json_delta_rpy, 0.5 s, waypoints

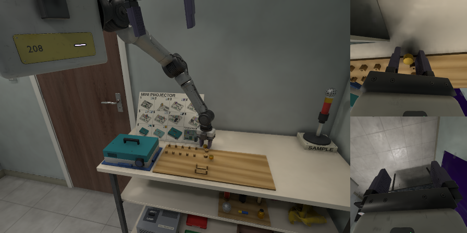R 437 51 651, 5 14 -99, 91 40 11, 94. L 254 585 27, 0 0 -100, 99 13 0, 37. Base. Camera 702 -264 640, -56 72 -41, 80 60 -4

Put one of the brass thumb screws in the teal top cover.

{"right": {"position": {"x": 0.0, "y": -0.1, "z": 0.0}}, "left": {"position": {"x": 0.0, "y": -0.2, "z": 0.1}, "grip": 0.19}, "base": {"forward": -0.2, "left": -0.1, "turn_left": 0.0}}
